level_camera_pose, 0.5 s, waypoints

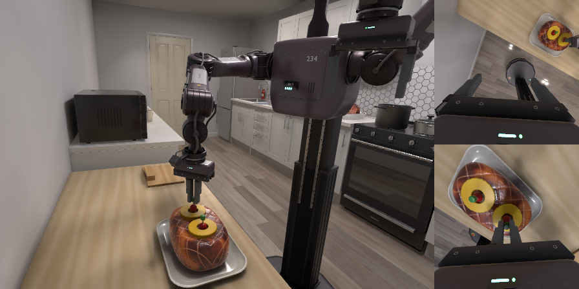R -58 352 654, 0 100 0, -92 0 39, 12. L 283 13 482, 0 100 0, -70 0 72, 110. Base. Camera 490, 1 27 96, 100 -3 0
R486588414500600500408500539012 L571503370500600500430500572110 B500500500

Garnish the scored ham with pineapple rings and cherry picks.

R486591414500600500408500539000
